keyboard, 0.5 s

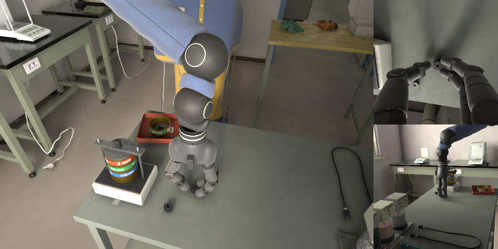R 9 555 421, 0 100 0, 99 0 -12, 20, tips 0 -22 176, 15 21 178, -15 21 178. Base. Camera 580, -1 63 77, 100 1 0

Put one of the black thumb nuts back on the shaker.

> f2 x20 thumb 0 7 -2 index 0 -6 -2 middle 0 -6 -2
